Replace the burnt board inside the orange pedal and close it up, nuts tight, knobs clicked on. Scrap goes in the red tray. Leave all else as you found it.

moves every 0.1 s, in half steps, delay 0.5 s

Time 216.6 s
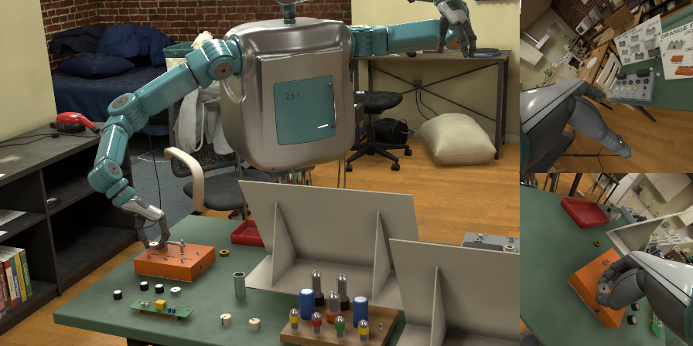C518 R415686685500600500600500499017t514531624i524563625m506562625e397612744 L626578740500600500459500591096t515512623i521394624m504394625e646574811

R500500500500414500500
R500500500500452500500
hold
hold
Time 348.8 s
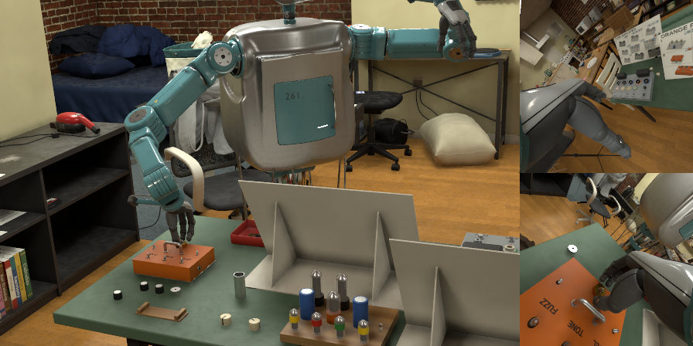C518 R433686686500600500532500595030t515524624i524569625m506570625e412617725 L626578740500600500459500591096t515512623i521394624m504394625e645582803

R500502500499502502500t500504500i500495500m500496500
Ri500495500
R500500500500504500500t500504501i500499500m500496501
Rt500499500m500496500
R500502500500506500500t500501500i500498500m501500500
R500502500500512500500t500504499i499496499m500499499
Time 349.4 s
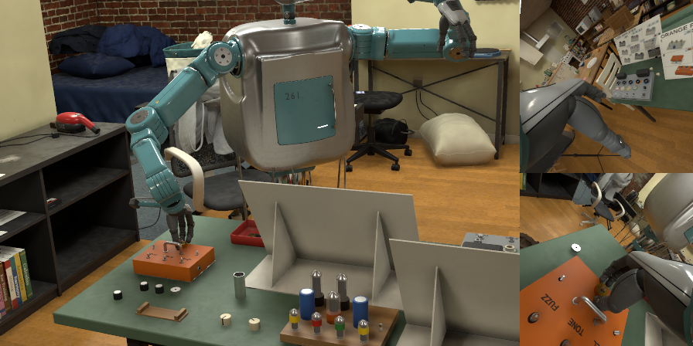C518 R434686686500600500530500595028t515525624i524568626m506569625e412617725 L626578740500600500459500591096t515512623i521394624m504394625e645582803

R500502500500544500500t501509498i499494499m500498499
R500502500500578500500t501512497i499494498m500496498
R499502502500596500500m500496498
R499502502500600500500t502511497i499494498m500495498
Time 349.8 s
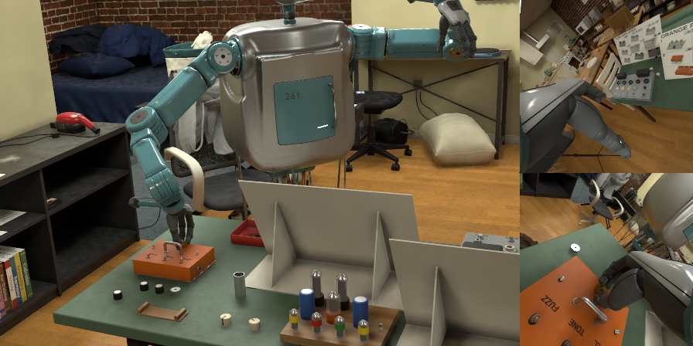C518 R434686686500600500532500595023t515528625i524566626m506565626e412617725 L626578740500600500459500591096t515512623i521394624m504394625e645582803

R499500502498600499500i499494499
R500500500498598499500e448460563
R500500500498598499500
R500502500498600499500t504511497
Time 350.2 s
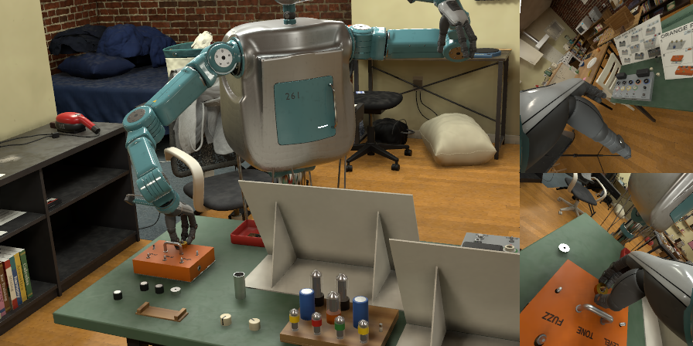C518 R434686686499600500567501574020t514529624i524563625m506564625e406615731 L626578740500600500459500591096t515512623i521394624m504394625e645582803

R497502501498600499500
R497502501500596500500
R497502501499582502500
R499502502497568501500e492492536
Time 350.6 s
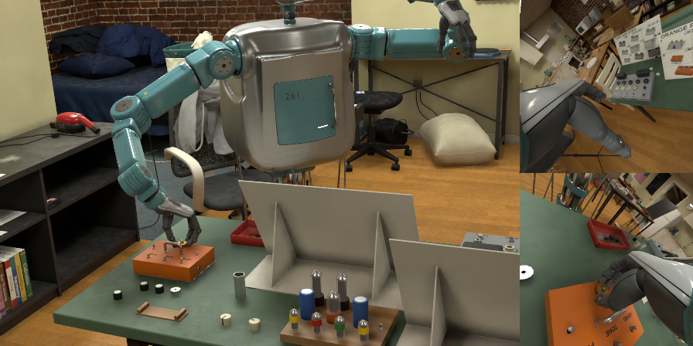C518 R433686686499600500599501510019t513529624i524562625m507564625e395608744 L626578740500600500459500591096t515512623i521394624m504394625e645582803

R499502502498560499500e507544563
R498500499498542499500
hold
R498502499499504502500
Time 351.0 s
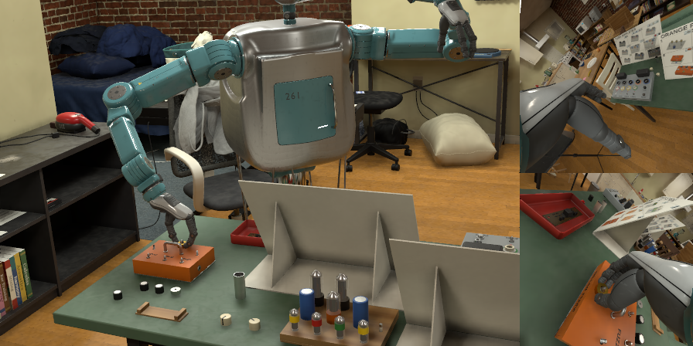C518 R433686687499600501582501443019t515530624i524563625m507565625e390601755 L626578740500600500459500591096t515512623i521394624m504394625e645582803

hold
hold
R498500499500498500500t501508498i499495498
R498498499500496500500t500503499i500498499m500498499
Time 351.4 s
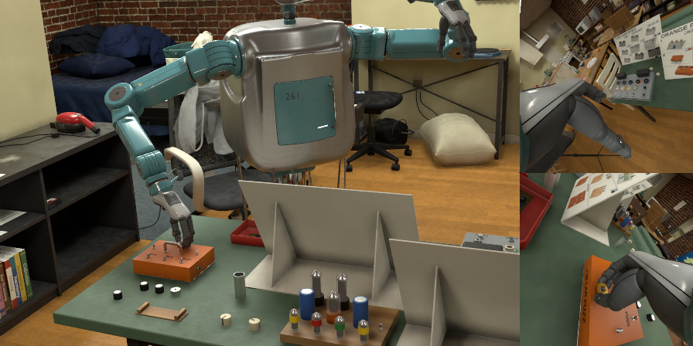C518 R433686687500600500556500417019t516530624i524563626m507565625e391607764 L626578740500600500459500591096t515512623i521394624m504394625e645582803

R497492501502492501500t500499500i500501500m500501500
R500486500502488501500t500499500
R500482500500478500500t500498500i500501500m500502500e497490494
R500484500500464500500t500497500i500502500m500503500e499494490
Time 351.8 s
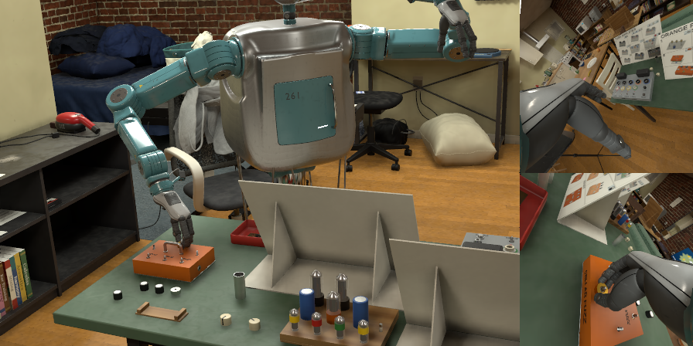C518 R434686687500600500555500417019t516530624i524563626m507564625e391608765 L626578740500600500459500591096t515512623i521394624m504394625e645582803

R498492499500444500500t500496500i500506500m500504500e505508478
R499498497500428500500e513524468
R503500499500416500500t499497501
R503500499500408500500
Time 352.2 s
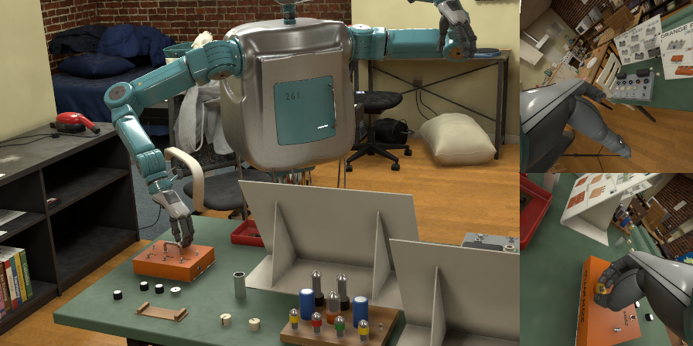C518 R433684687499600501561501421021t516529624i524564626m507565625e390605763 L626578740500600500459500591096t515512623i521394624m504394625e645582803

R501498498500402500500
R499498497502400501500
R498500499502400501500
R500500500500400500500
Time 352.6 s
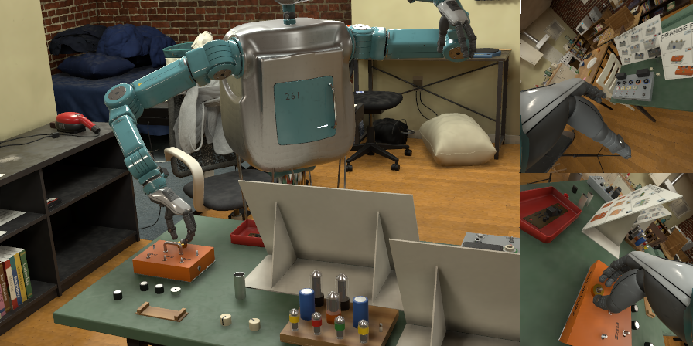C518 R433683686499600500586501448029t516525624i524569626m507569625e391607759 L626578740500600500459500591096t515512623i521394624m504394625e645582803

R502500501500400500500
R500500500501400503500
R501506498501414503500
R503514499501438503500
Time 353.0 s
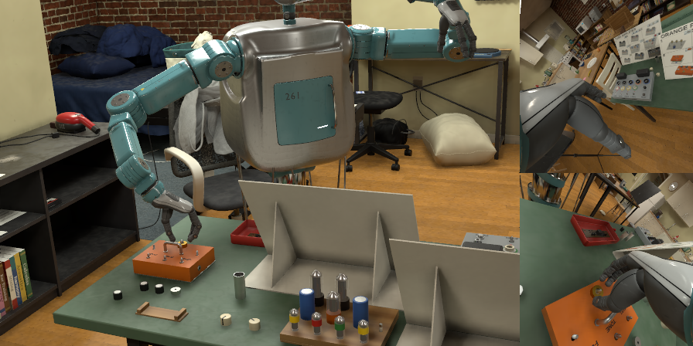C518 R433683686499600500597500526032t515523625i524570626m507570625e399610738 L626578740500600500459500591096t515512623i521394624m504394625e645582803

R502520501499460502500
R500518500500476500500
R500512500500488500500
hold
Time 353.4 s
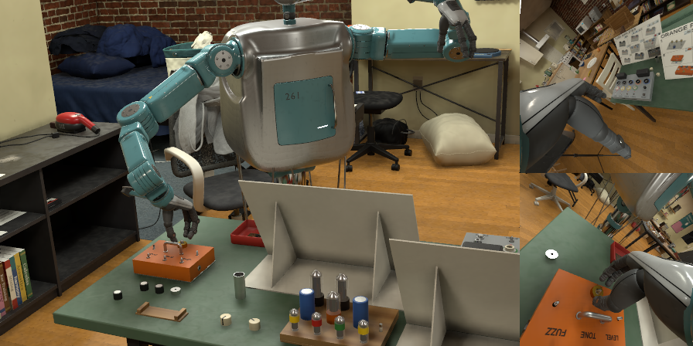C518 R433682686500600500555500584032t515524625i524570626m507570625e408615727 L626578740500600500459500591096t515512623i521394624m504394625e645582803

hold
hold
R500502500t500507500i499494500m500496501
R500502500500502500500
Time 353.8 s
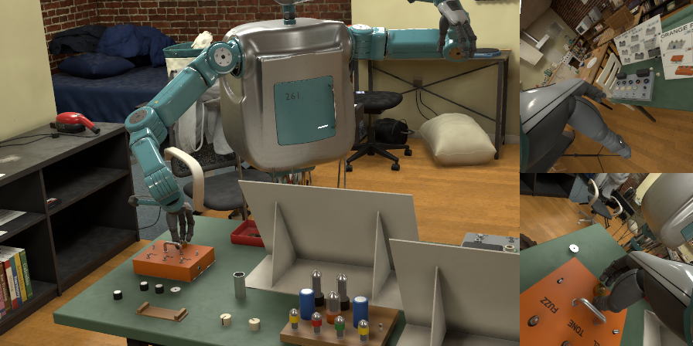C518 R434686686500600500530500595031t515524625i524570626m507570625e412617725 L626578740500600500459500591096t515512623i521394624m504394625e645582803

R500502500500504500500i500494500m500495500
R500502500500504500500t500502499i500499499m500498499
R500502500500506500500t501506498i500497499m500498499
R500502500500514500500t501510497i499496498m500496498
R500502500500546500500t502512497i499494499m499495498
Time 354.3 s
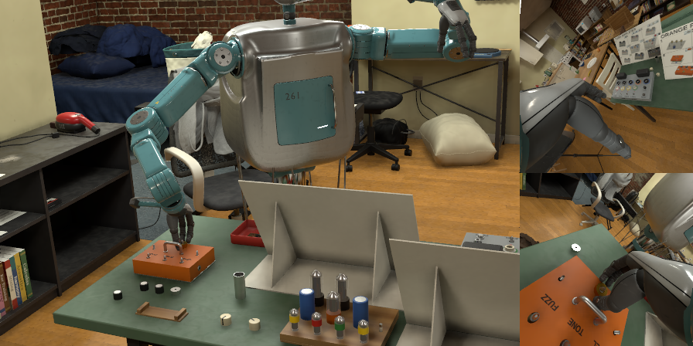C518 R434686686500600500530500595027t515526625i524567626m507568626e412617725 L626578740500600500459500591096t515512623i521394624m504394625e645582803

R499500502500578500500
R499500502500594500500t502509498i499495499e456480544
R499502502500598500500t502511497
R500502500500600500500
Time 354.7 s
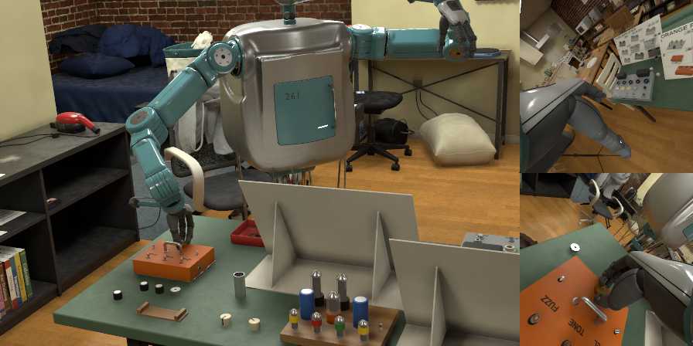C518 R434686686500600500533500595022t515529624i524565625m507566625e412617725 L626578740500600500459500591096t515512623i521394624m504394625e645582803

R500500500498600499500t503511497
R499500502498600499500
R499502502498598499500
R499502502498598499500
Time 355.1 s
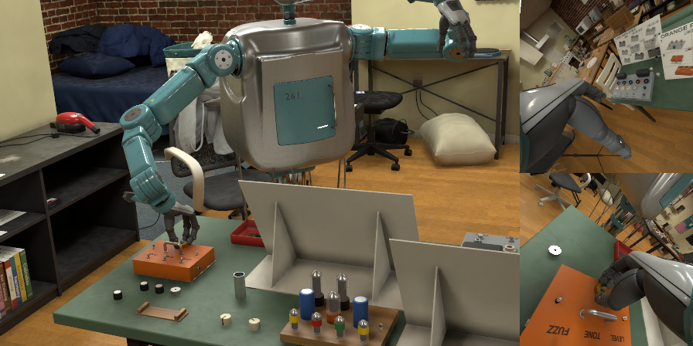C518 R433686686499600500579501561019t514530624i524563625m506564625e403614734 L626578740500600500459500591096t515512623i521394624m504394625e645582803

R497502501497596501500e474462552
R497502501499584502500
R501502503498570499500e491488534
R502500501498560499500e507546563
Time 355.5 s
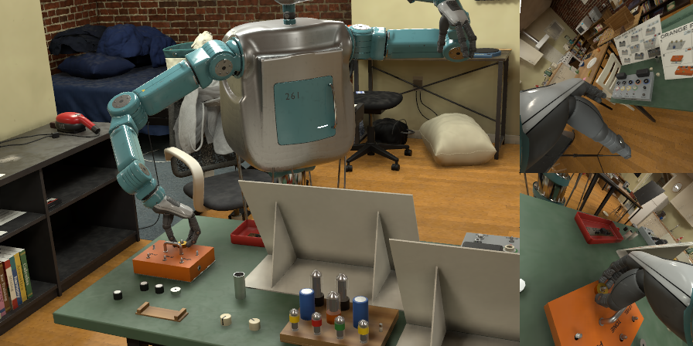C518 R433686686499600501600501492019t514530624i524564625m506565625e393606748 L626578740500600500459500591096t515512623i521394624m504394625e645582803

R500500500498542499500
Rt504509498i499494499
hold
hold
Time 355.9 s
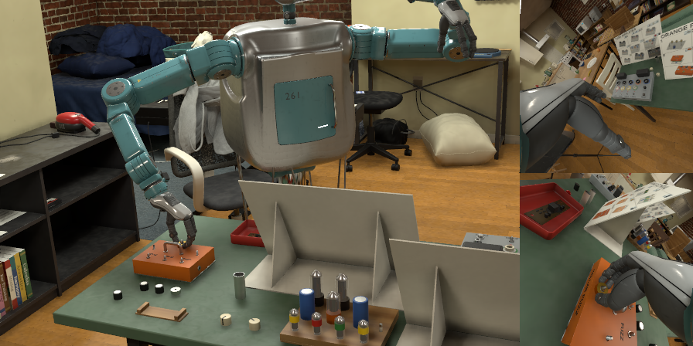C518 R433686687499600501574502433019t514531624i524564625m506565625e389600757 L626578740500600500459500591096t515512623i521394624m504394625e645582803

Rt504509498i498495498
R500498500500498500500t502504499i499498499m500499499
R498492499500494500500t500499500i500501500m500501500e497494496
R498486499500488500500m500501500e496492498
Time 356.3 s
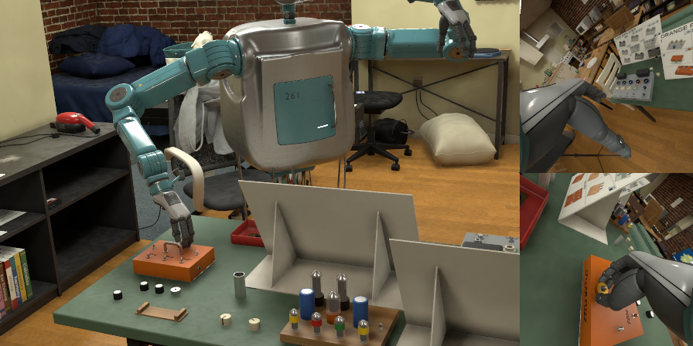C518 R433686687500600500556500417019t513531624i524564625m506565625e391607764 L626578740500600500459500591096t515512623i521394624m504394625e645582803

R500482500500476500500t499498500i500501500m500502500e497490494
R500484500502464501500t500497500i500502500m500503500e496486482
R498492499502446501500t501495500i500505500m500504500e503502474
R499498497502430501500e511520467
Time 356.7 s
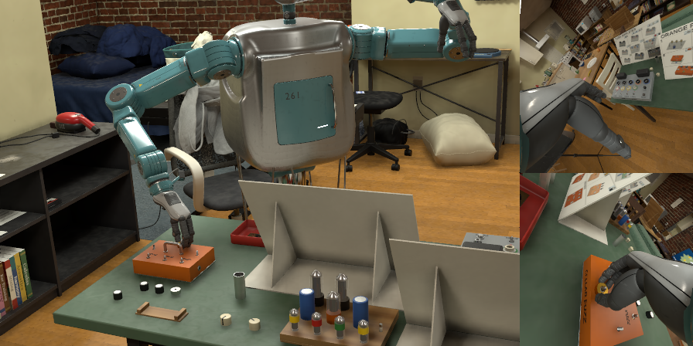C518 R433686687500600500557500418020t514530624i524565625m506565625e391606764 L626578740500600500459500591096t515512623i521394624m504394625e645582803

R501498498500416500500t501497500m501501500
R503498499500404500500
R501500498501398498500
R499500497501400498500
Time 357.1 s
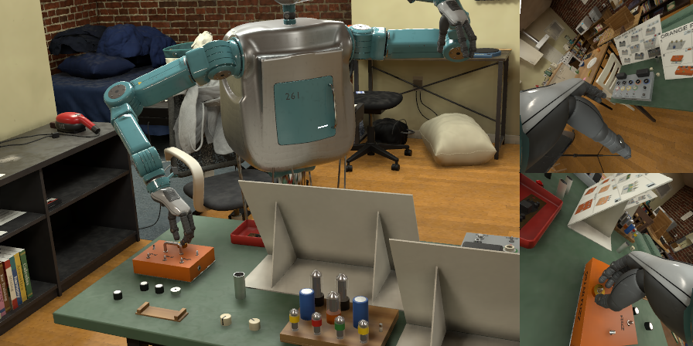C518 R433683687499600501573501432024t513528624i524567626m506568625e390605760 L626578740500600500459500591096t515512623i521394624m504394625e645582803

R499500497500408500500
R500508500499428502500m500501501
R502516501500452500500
R502518501502472501500
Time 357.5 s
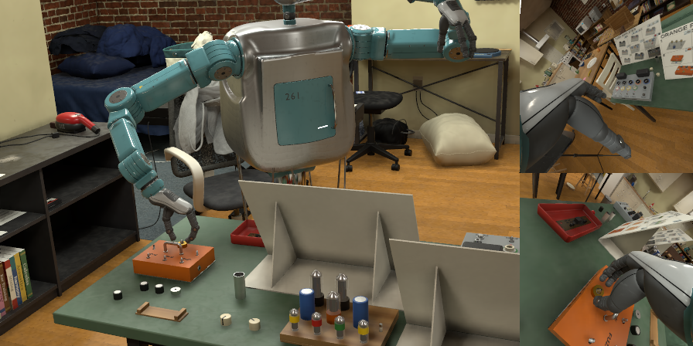C518 R433683687499600500598501480030t515525624i524570625m506569625e393608751 L626578740500600500459500591096t515512623i521394624m504394625e645582803

R500514500501484503500
R500508500
R500502500500498500500
hold
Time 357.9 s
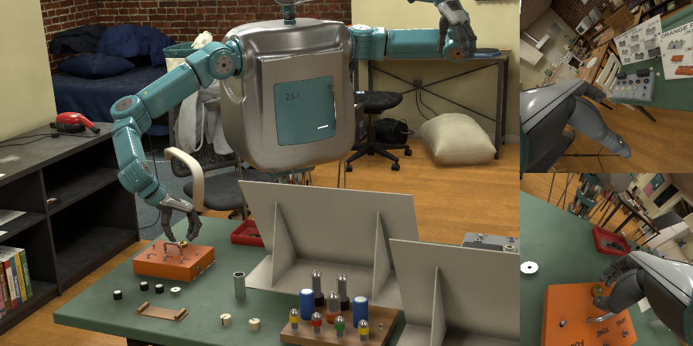C518 R433683686500600500590500544031t515524624i524570625m507570625e400611736 L626578740500600500459500591096t515512623i521394624m504394625e645582803

Rm500499500
Rt501502501i499496500m500496500
R500502500500502500500t501504501i499494500m500494500
R500502500500504500500t500504500m500494500
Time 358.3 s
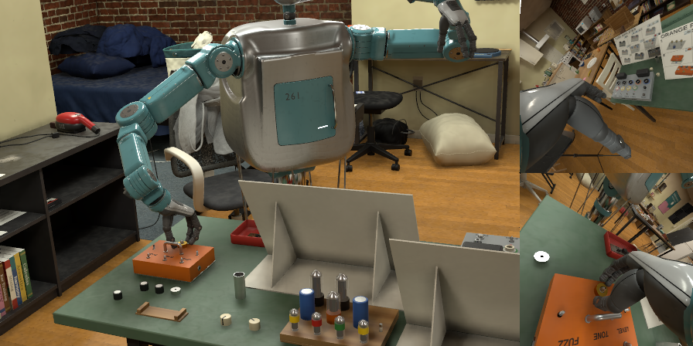C518 R433686686499600500582500557031t515524624i524570625m507570626e404614733 L626578740500600500459500591096t515512623i521394624m504394625e645582803

R500502500500504500500t500506500i500494500m500494500
R498502499500504500500t500504499i500498499m500498499
R498502499500504500500t501509498i500496499m499497498
R498502499500514500500t501514496i499494498m499494497
R499502502500546500500t502515496i499492498m499493497
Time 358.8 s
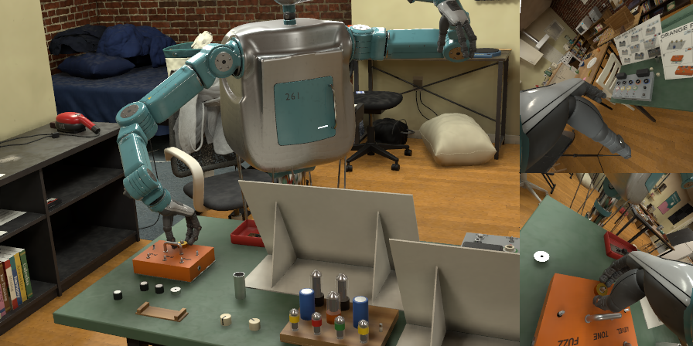C518 R434686686499600500583500556025t515526625i524566626m507566626e404614734 L626578740500600500459500591096t515512623i521394624m504394625e645582803

R499502502499576502500t502515496i498491498m500493498
R499502502499590502500m500493498
R498500499498584499500t506515496
R498500499499552497500m500492497
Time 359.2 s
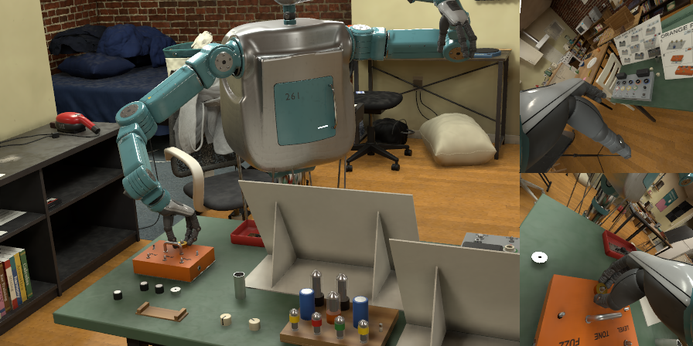C518 R434686686500600500585500553020t515529624i524565625m506564625e403614734 L626578740500600500459500591096t515512623i521394624m504394625e645582803

hold
Rt509515496
hold
R500500500499506502500t510515496
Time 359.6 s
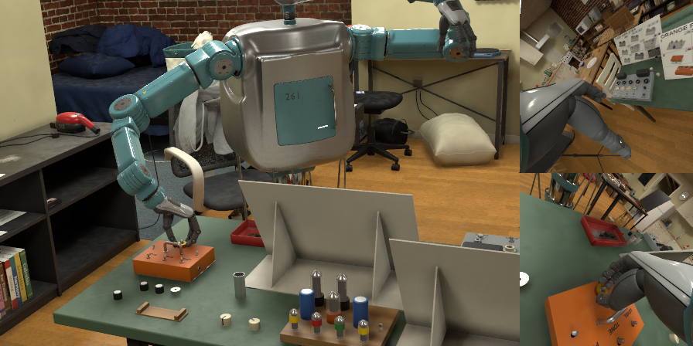C518 R433686687499600501600501502018t510530624i524562625m506563625e395609746 L626578740500600500459500591096t515512623i521394624m504394625e645582803

R500500500499524502500
R499500502500540500500
R499500502500548500500t511515496e487486532
R499500502500546500500
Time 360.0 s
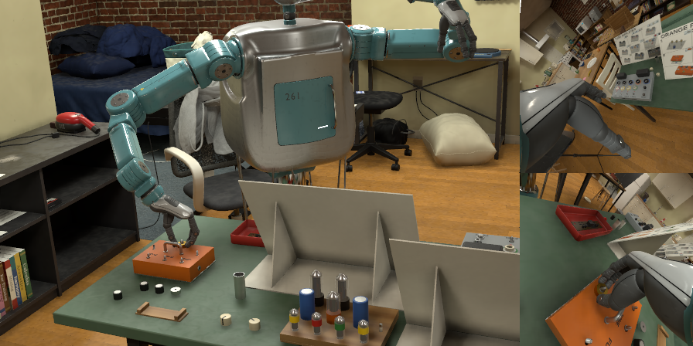C518 R433686686500600500599500488018t510531624i524563625m507564625e394609748 L626578740500600500459500591096t515512623i521394624m504394625e645582803

R500500500500528500500t512515495i498492497
R500500500500512500500
Rt513516495
hold
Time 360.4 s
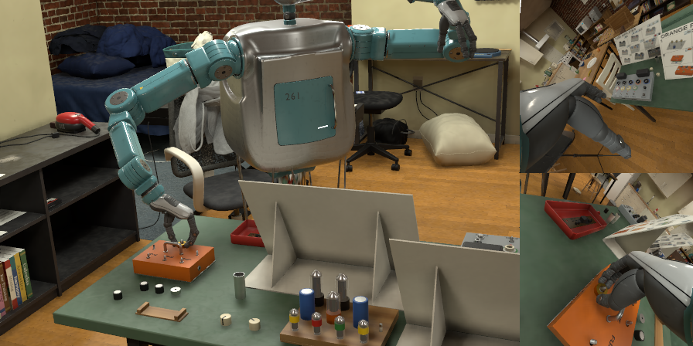C518 R433686686500600500595501469018t510530624i524563626m507564625e392607753 L626578740500600500459500591096t515512623i521394624m504394625e645582803

R499500502500506500500
R499500502500524500500
R499502502500540500500
R501502503500548500500
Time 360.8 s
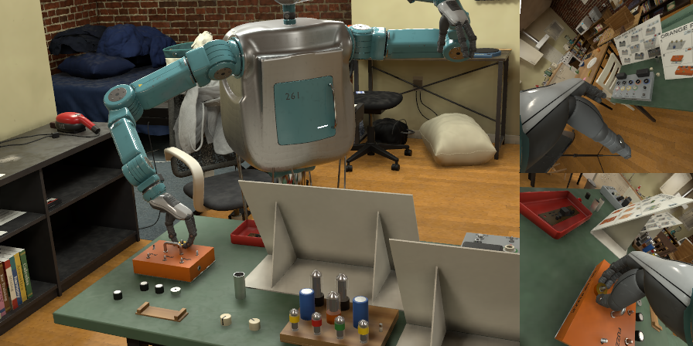C518 R433686686499600500588501453018t512530624i524563625m507564625e391606755 L626578740500600500459500591096t515512623i521394624m504394625e645582803

R497500501499546502500t505515496e498504529
R496500498500528500500
R496500498500512500500t503514496m499489496
hold
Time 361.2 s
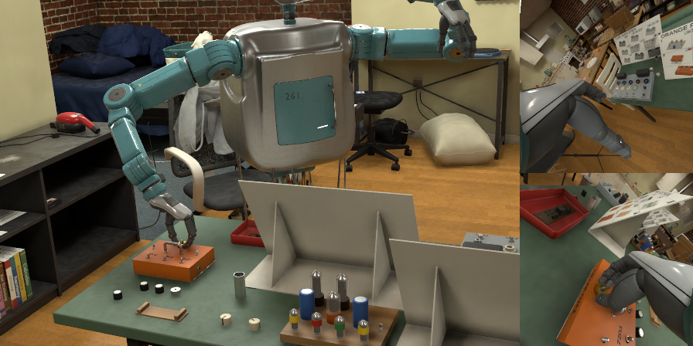C518 R433686687500600501582501443019t515530624i524563625m507564625e391604757 L626578740500600500459500591096t515512623i521394624m504394625e645582803

Rt497510497m499488496
Rt497507498i500497499m499492497
R495500497499498502500t499502499i500499499m500498499
Rt501500500i500501500m500501500
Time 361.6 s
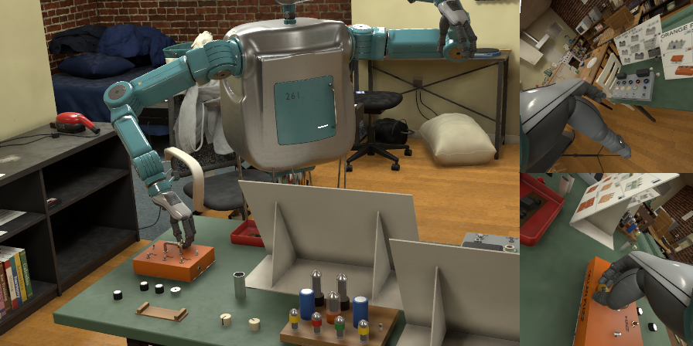C518 R434686687500600501566501425014t523533624i523561625m507565626e390605761 L626578740500600500459500591096t515512623i521394624m504394625e645582803

Rt500499500i500502500m501501500
R496498498500502500500t500498500i499502500m500502500
R496494498t499498500i499502500m500502500
R498488499t498493500i500506500m500506499
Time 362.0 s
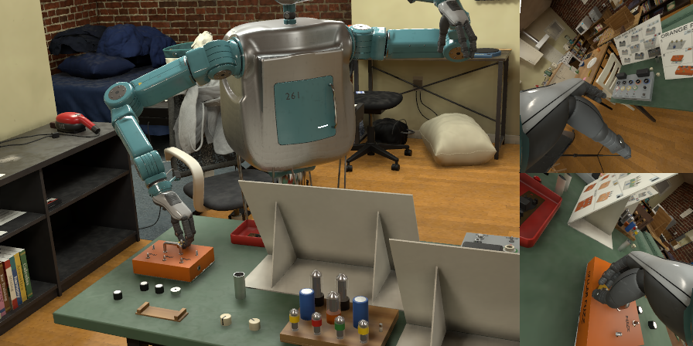C518 R434686687500600501565501424015t522533624i523560624m506565626e390605761 L626578740500600500459500591096t515512623i521394624m504394625e645582803

R498480499t495491500i500508500
R500472500t494493501m500503500e500504516
R500466500t495496500i501503500e504516523
R501466498500492500500t497499500e507522520
